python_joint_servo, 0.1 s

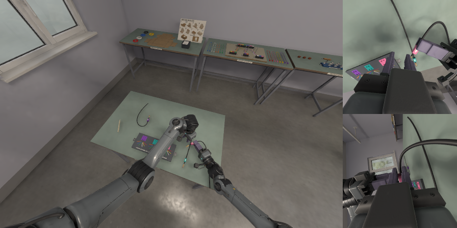R joints 36 28 -90 67 31 14 146, 571 -35 97, 69 71 -10, -7 -7 -99, 14. L joints 35 -13 -8 59 -44 -98 23, 571 32 131, 0 0 -100, -57 -82 0, 30. Torso joints 543. Base. Camera 229 24 866, 55 19 -81, 33 -94 0
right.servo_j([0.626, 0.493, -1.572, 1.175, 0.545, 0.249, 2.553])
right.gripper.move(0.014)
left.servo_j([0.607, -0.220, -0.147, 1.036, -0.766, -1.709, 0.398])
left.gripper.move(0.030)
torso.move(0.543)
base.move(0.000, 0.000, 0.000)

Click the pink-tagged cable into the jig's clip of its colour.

right.servo_j([0.641, 0.366, -1.553, 0.929, 0.542, 0.520, 2.612])
right.gripper.move(0.000)
left.servo_j([0.607, -0.221, -0.151, 1.032, -0.764, -1.703, 0.401])
